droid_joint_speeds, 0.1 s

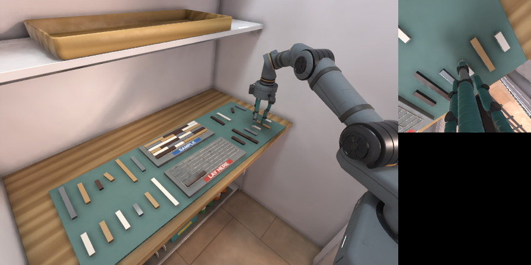R joints 25 9 65 49 -22 79 -59, 614 -346 60, -1 1 -100, 3 -100 -1, 38. Torso joints 750. Camera 256 472 612, 54 -58 -61, -71 -70 4

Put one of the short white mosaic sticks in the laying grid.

[0.01, 0.04, 0.00, 0.01, 0.05, -0.06, 0.03, 0.70, 0.000]
